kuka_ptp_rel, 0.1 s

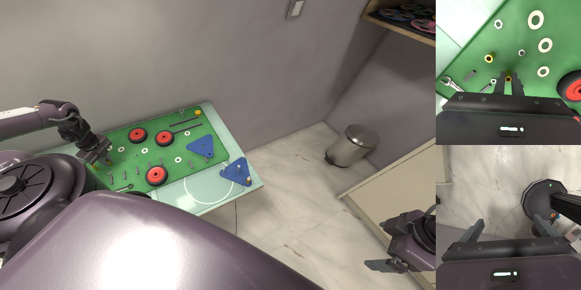R joints 127 68 -136 127 -73 4 69, 365 -289 972, 0 0 -100, -97 25 0, 110. L joints 86 109 -118 87 -58 3 -12, 204 632 833, 0 0 -100, 99 17 0, 13. Torso joints 770. Base. Head 30 54. Camera 116 38 1472, 51 29 -81, 50 -87 0

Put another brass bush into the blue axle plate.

R: PTP_REL {A1 0.04, A2 0.12, A3 -0.03, A4 0.05, A5 -0.03, A6 -0.05, A7 -0.07}
L: PTP_REL {A1 -0.49, A2 1.51, A3 3.31, A4 1.29, A5 -2.82, A6 -0.49, A7 -0.44}
L: GRIP(0.0)
